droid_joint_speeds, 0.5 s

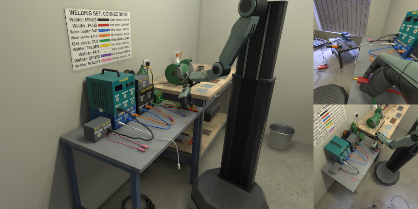R joints 105 19 56 33 -105 -92, 86 -360 857, 3 44 -90, 100 -7 0, 6, tips 20 38 148, 21 73 150, 8 54 76, -13 51 67. Torso joints 837. Base. Camera 1358 482 1480, -68 -63 -37, -68 73 0

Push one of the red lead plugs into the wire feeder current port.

[0.04, -0.11, 0.31, 0.09, -0.07, 0.24, 1.00, 0.001, 0.009, -0.009, 0.003, -0.010, -0.009, 0.000, 0.000, 0.000, 0.000, 0.000, 0.000, 0.000, 0.000, 0.000, 0.000]
